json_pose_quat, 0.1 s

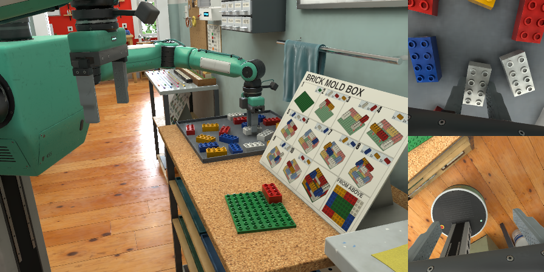R 382 -239 307, 0 0 -100, 0 -100 0, 110. L 581 481 31, -1 0 -100, 42 -91 0, 30. Base. Camera 649 -786 451, -18 92 -33, 98 18 -5
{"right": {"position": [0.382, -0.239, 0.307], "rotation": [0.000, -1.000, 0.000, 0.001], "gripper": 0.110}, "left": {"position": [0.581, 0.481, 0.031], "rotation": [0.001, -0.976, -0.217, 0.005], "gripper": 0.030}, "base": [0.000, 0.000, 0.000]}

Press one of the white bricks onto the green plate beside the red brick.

{"left": {"position": [0.580, 0.478, 0.056], "gripper": 0.000}}
